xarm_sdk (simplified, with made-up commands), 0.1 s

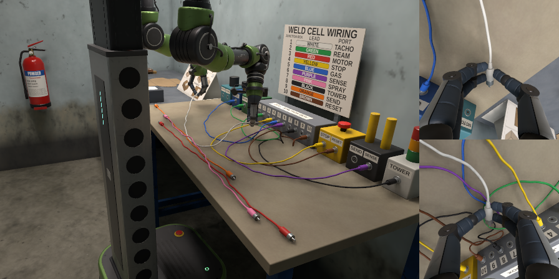R 324 -151 76, 10 12 -99, 60 79 15, 8, tips 0 -14 143, 12 11 146, -12 11 146. L 369 343 77, -1 -1 -100, -48 88 0, 8, tips 0 14 144, 12 -10 146, -12 -10 146. Base. Camera -393 -1016 436, 49 79 -37, 86 -52 2
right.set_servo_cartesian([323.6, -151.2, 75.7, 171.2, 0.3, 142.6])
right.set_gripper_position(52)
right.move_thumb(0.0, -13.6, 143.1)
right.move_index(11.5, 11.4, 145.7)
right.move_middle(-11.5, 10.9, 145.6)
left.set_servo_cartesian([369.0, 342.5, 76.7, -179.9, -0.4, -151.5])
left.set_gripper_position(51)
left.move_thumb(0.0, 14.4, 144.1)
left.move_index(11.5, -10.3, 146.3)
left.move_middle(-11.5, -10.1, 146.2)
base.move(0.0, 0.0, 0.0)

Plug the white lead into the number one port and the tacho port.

right.set_servo_cartesian([362.9, -86.4, 78.2, 170.8, 0.0, 154.1])
right.set_gripper_position(1)
right.move_thumb(0.0, 11.1, 130.2)
right.move_index(11.5, -10.5, 134.7)
right.move_middle(-11.5, -11.1, 134.7)
left.set_servo_cartesian([402.3, 339.0, 79.0, -179.7, 0.0, -164.0])
left.set_gripper_position(0)
left.move_thumb(0.0, -5.7, 135.0)
left.move_index(11.5, 6.8, 138.2)
left.move_middle(-11.5, 6.0, 139.0)
base.move(0.0, -0.1, 0.0)
